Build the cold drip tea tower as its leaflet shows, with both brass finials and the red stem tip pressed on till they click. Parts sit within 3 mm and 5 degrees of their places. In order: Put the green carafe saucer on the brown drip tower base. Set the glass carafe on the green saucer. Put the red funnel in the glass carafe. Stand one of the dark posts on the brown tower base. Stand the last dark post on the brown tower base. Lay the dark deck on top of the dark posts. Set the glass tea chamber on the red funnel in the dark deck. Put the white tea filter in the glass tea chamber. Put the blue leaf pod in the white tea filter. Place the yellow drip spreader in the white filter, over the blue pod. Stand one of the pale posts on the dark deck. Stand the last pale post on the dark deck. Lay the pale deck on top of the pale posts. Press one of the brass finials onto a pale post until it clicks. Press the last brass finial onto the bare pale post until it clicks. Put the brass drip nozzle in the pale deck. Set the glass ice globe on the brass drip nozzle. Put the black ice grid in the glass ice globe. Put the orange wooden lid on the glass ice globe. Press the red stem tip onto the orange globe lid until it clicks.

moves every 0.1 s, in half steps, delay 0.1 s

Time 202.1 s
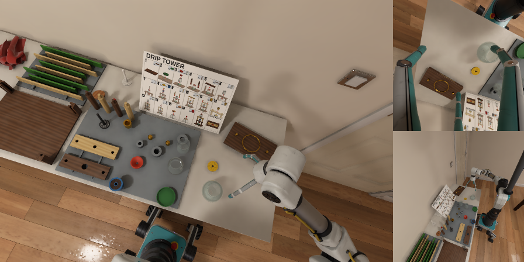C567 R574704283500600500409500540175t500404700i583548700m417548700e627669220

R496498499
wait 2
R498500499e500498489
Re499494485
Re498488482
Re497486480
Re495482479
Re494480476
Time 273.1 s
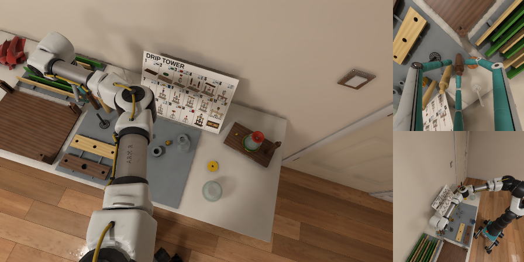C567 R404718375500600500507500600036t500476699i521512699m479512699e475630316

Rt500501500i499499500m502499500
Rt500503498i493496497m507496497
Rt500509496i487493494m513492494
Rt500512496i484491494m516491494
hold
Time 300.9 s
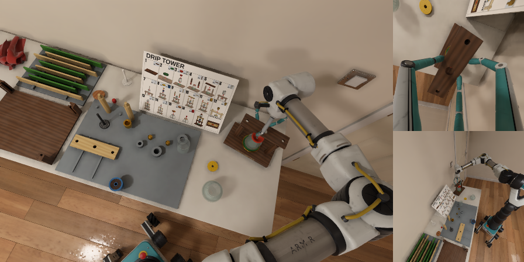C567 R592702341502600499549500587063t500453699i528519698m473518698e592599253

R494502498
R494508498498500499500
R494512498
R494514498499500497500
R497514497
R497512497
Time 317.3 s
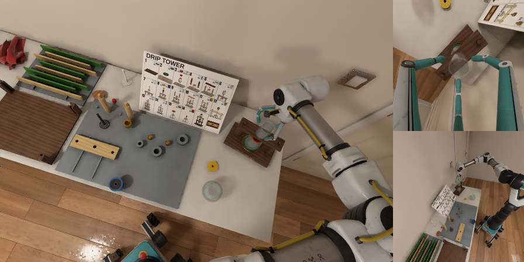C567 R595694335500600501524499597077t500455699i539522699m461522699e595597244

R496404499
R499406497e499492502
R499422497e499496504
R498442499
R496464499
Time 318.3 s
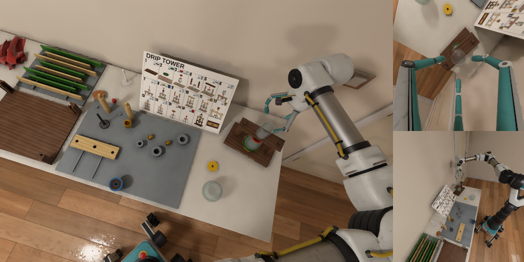C567 R595673335500600501524499597077t500455699i539522699m461522699e596594241

B507501508
B517503520
B530506535
B542508549
B552511561
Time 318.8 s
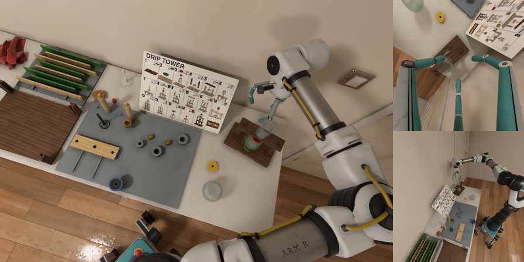C567 R576673349499600501517499599077t500455699i539522699m461522699e586594252

B559513569
B563515574
B564515576
B562514574
B558513569
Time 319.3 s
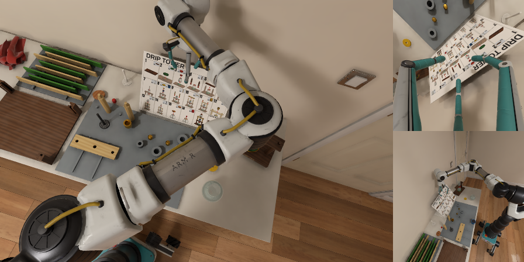C567 R500673386500600501491499600077t500455699i539522699m461522699e538594292

R501496496500500500500 B551511561
B542509550
B530506536
B517503521
hold
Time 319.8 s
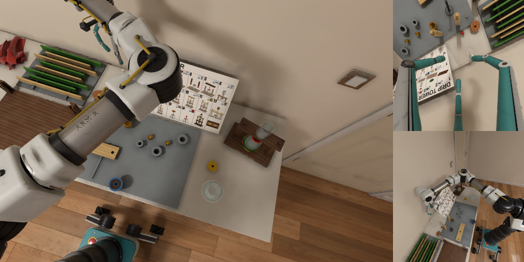C567 R441673399501600500473500596077t500455699i539522699m461522699e491594317

R509500499
hold
hold
hold
hold
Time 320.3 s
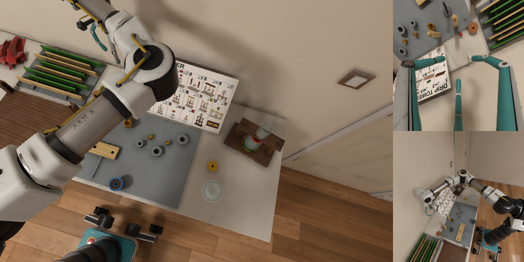C567 R441673400500600500473500596077t500455699i539522699m461522699e488594319

hold
R496514505
R490536515
R485564529
R482586538
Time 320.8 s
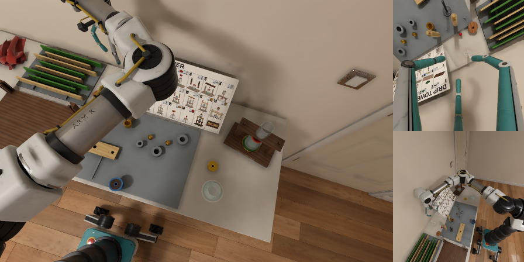C567 R440676401500600500473500596077t500455699i539522699m461522699e487595319

R481600546
R479608550
R479612552
R479612550
R481606544
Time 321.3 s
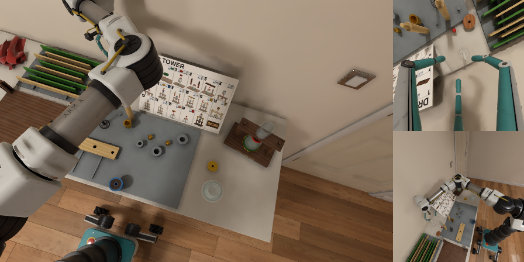C567 R437696410500600500473500596077t500455699i539522699m461522699e478599328

R484598537
R488578526
R493558512
R497534503
R499516497500500500500
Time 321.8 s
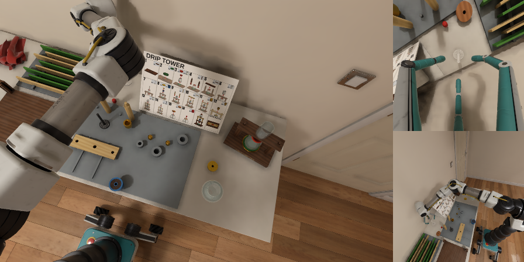C567 R434714417500600500473500596077t500455699i539522699m461522699e466604336

hold
hold
hold
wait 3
R502496494
Re492512505
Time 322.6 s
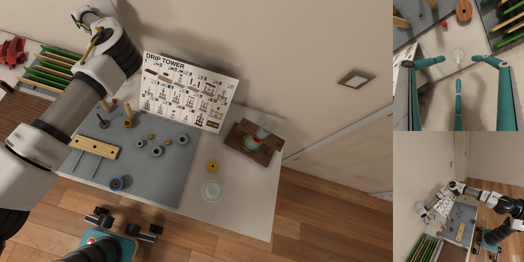C567 R434715417500600500473500596077t500455699i539522699m461522699e464604336

hold
R500496494
hold
hold
hold
R500514494t500502500i498499500m502499500
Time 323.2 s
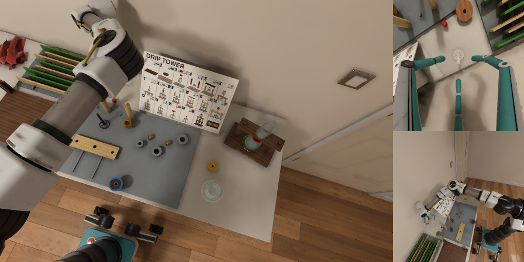C567 R434715417500600500473500596077t500455699i539522699m461522699e465605336

R500528494t500508500i493496500m507496500
R500542494t500512500i490494500m510494500
R501544496t500511500i490495500m510494500
R501540496t500511500i490495500m510494500
R500530496t500500501i499500500m501499500
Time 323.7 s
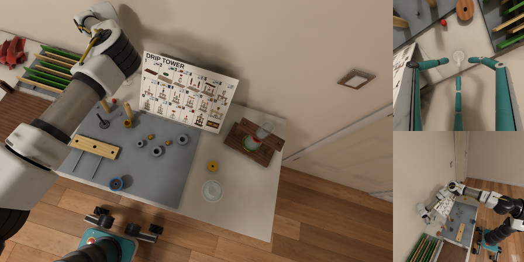C567 R434721416500600500473500596054t500467699i529517699m471517699e462606337

R500518494t500505499i493496498m507496498
Rt500502500i499499500m502499500
Rt500504500i497498501m503498501
Rt500503501i498499501m502499501
Rt500503499i495497499m505498499
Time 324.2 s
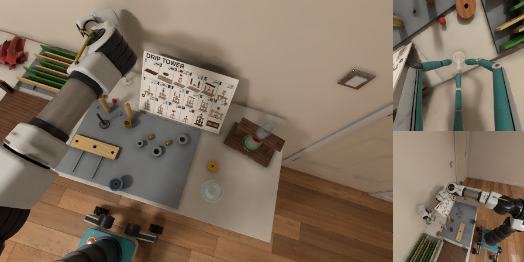C567 R434725417500600500473500596040t500473699i523513699m478513699e460606338

Rt500509498i488493497m512493497
Rt500503500i498499500m502499500
Rt500502501i499499501m501499501
Rt500502502i499500502m501499502
Rm503498501
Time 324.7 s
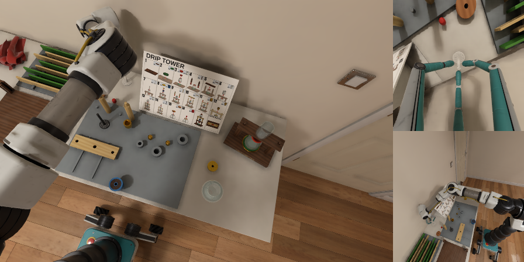C567 R434725417500600500473500596025t500480699i516509699m484509699e460606338

Rt500505500i496498500m504498500
Rt500506500i496497500m505497500
Rt500506500i496497500
Rt500506500i496498500m504498500
Rt500506500i496498500m505497500
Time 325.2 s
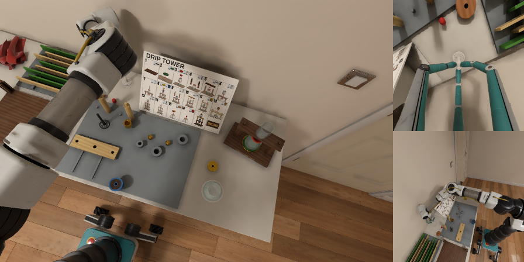C567 R434725417500600500473500596010t500488700i510506699m491505700e460606338

Rt500502499i499500499m502499499
Rt500506497i492495496m508495496
Rt500511495i486491494m514492493
Rt500514495i482489493m518490492
hold
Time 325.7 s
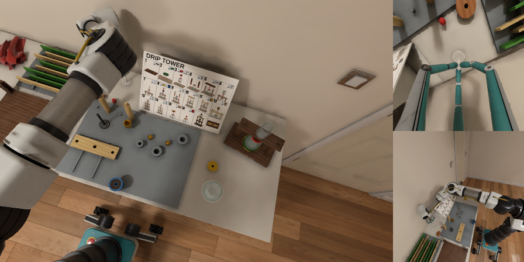C567 R434725417500600500473500596005t500492699i509505699m492504699e460606338

hold
Ri483490492
hold
hold
R500474496
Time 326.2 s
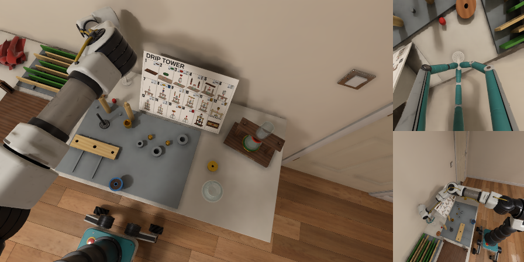C567 R434725417500600500473500596005t500492699i508505699m493504699e460606338

R500448496
R500412494
R500388494
R502368494
R502358494e529486485
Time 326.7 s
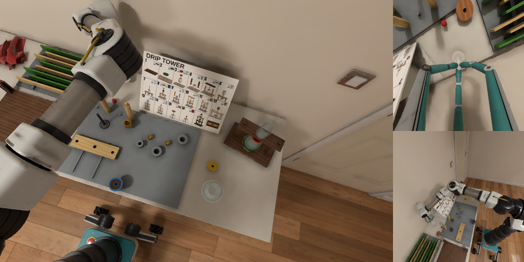C567 R434715417500600500473500596005t500492699i508505699m493504699e465604336

R501354496e525492486
R501352496
R501352496
R501354496
R500354496
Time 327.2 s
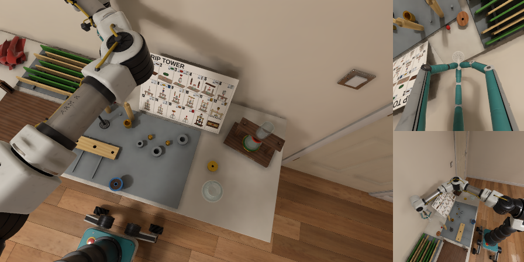C567 R434688417500600500473500596005t500492699i508505699m493504699e473601331

R500354496
R500360496
R500372496e472496517
R501396496e472500517
R499422497
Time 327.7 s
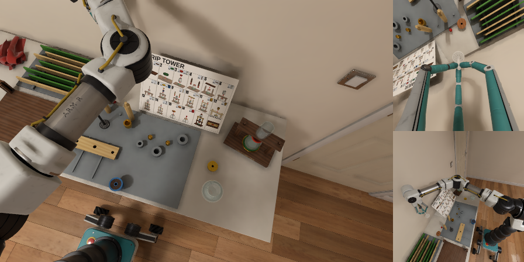C567 R434661416500600500473500596005t500492699i508505699m493504699e473598331

R499452497
R499474497
hold
hold
Rt500512496i482491492m518490492
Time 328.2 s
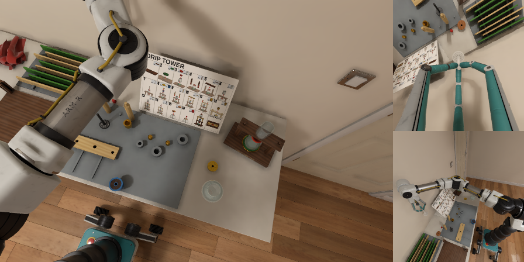C567 R434651417500600500473500596005t500492699i508505699m493504699e471598332

hold
hold
hold
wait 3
B497500497
B489502488
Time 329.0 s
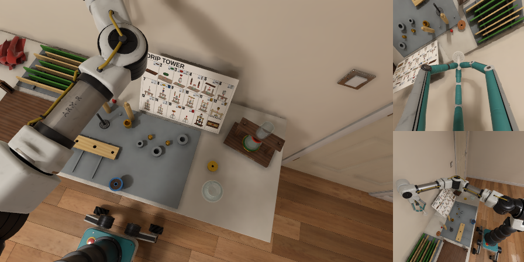C567 R434651417500600500473500596005t500492699i508505699m493504699e471598332

B477504475
B465507462
R510492491 B454509450
B445511441
B438513434
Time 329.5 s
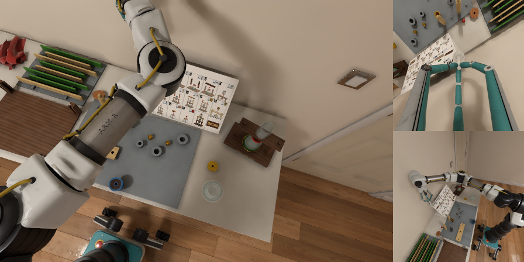C567 R469651407500600500483501599005t500492699i508505699m493504699e497598319

B435514429
B434515427
B435514429
B439513434
B446511441
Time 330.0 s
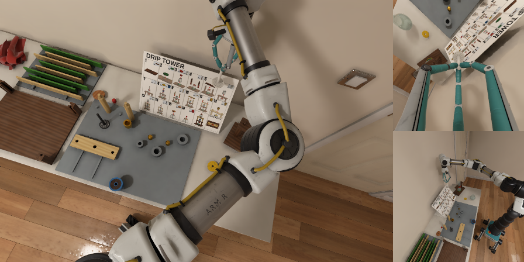C567 R548651368500600500508500600005t500492699i508505699m492504699e553598276

B455509450
B465507461
B477504474
B490502488
hold
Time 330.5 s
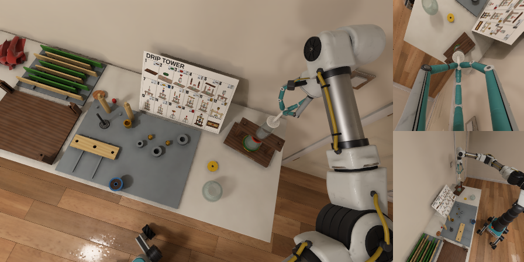C567 R593650332499600500524500597005t500492699i508505699m492504699e582598241

Ri482490492m519491492
hold
hold
hold
hold
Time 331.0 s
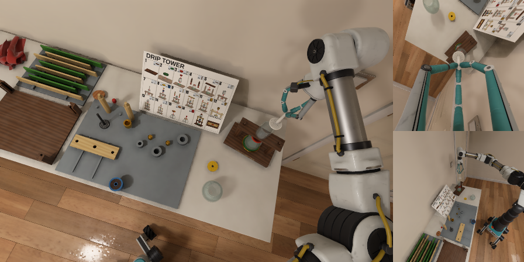C567 R594651332500600500525500597005t500493699i508505699m493505699e583598241

R497516501
R500536504
R503558510503498499500
R503570514
R503566514
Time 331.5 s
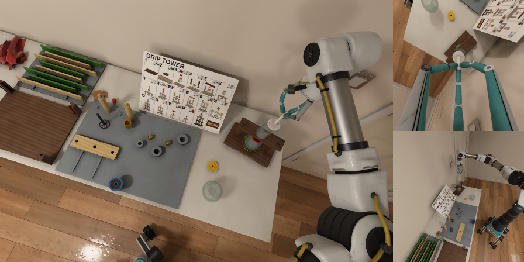C567 R594655333500600500525500597005t500493699i508505699m493505699e583598241

R503552510
R500532506
hold
R496504499502500501500
R497500497
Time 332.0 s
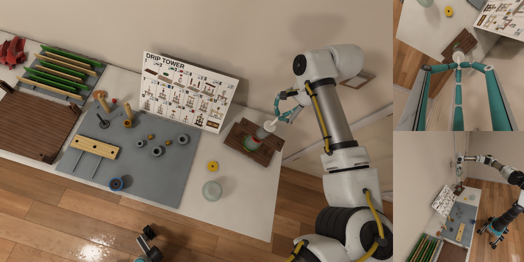C567 R594665335500600501524499597005t500493699i508505699m493505699e582599242

hold
hold
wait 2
R500496496
hold
hold
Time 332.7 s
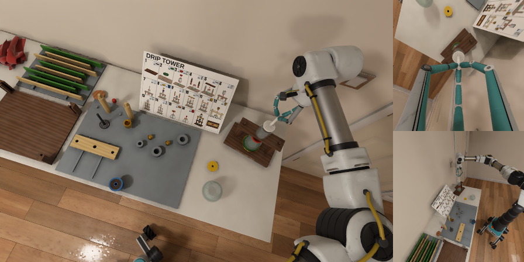C567 R594666335500600501524499597005t500493699i508505699m493505699e583599241

R500496496
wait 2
R499500497
R499506497
R499510497
R497510497
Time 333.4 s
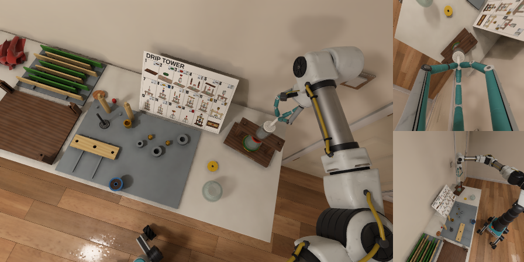C567 R595666335500600501524499597005t500493699i508505699m493505699e583599241

R497510497
R497508497
R499508497
R499510497
R499518497
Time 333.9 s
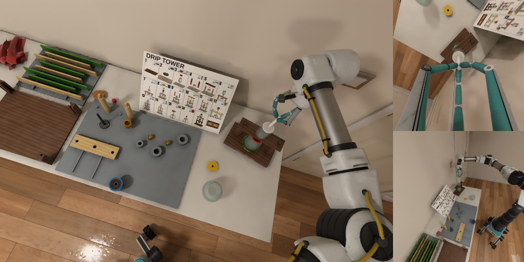C567 R595669335500600501524499597005t500493699i508505699m493505699e583599241

R497528497
R497536497
R497540497
R497540497
R497540497t500511496i481491491m519491492
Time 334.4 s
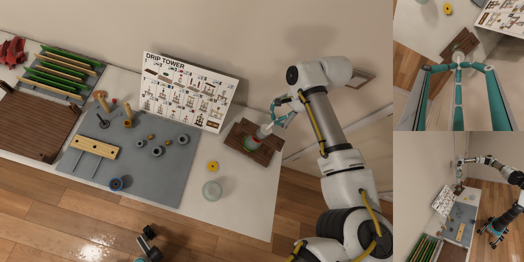C567 R595675335500600501524499597005t500493699i508505699m493505699e583599241

R497540497
R499540497
R499536497
R500528496
R497518497
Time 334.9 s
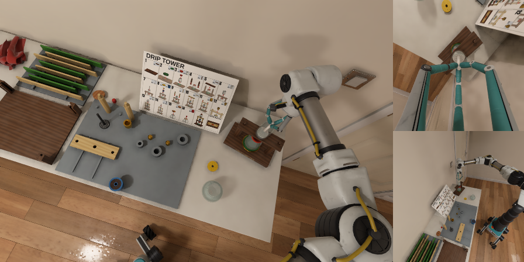C567 R595683335500600501524499597005t500492699i508505699m493505699e582600241

hold
R497500497
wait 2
Rt500505498i491495496m510496496
Rt500499500i500500501m500500501
Ri501500500m499500500
Rt500499500i501501500m499501500
Rt500498500i501501499m499501499
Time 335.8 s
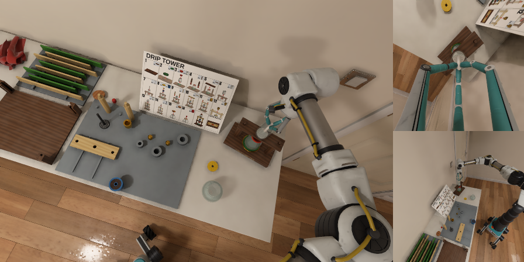C567 R595685335500600501524499597008t500491699i510506700m491505700e582600241

Rt500497500i502501500m498501500
Rt500491500i507504500m493504500
Rt500488500i510505500m490506500
Ri507504500
hold
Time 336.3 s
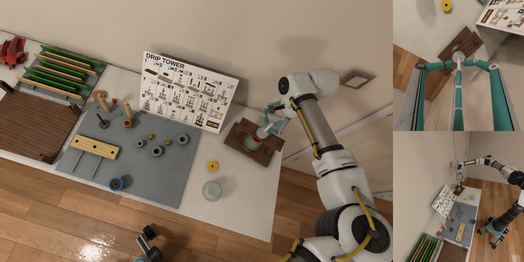C567 R595685335500600501524499597030t500479699i519511699m482511699e582600241

hold
hold
R499484497
R499460497e495506509
R489430494500498500500e498506506
R474404488500496500500
